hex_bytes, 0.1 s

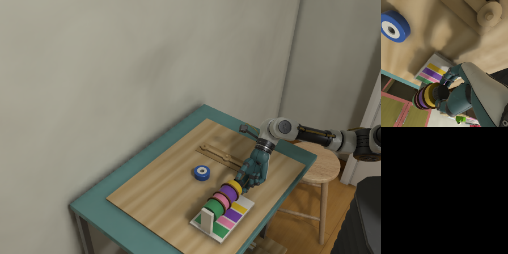R 170 929 879, -61 0 -79, 9 99 -7, 35, tips 14 21 124, 24 70 125, 6 71 125, -10 40 60, -22 40 54. Base. Camera 1021, 1 62 78, 100 -2 0

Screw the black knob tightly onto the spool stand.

8008008007FE7F7547A1B80980C801800800800800800800800800800800800800800800800
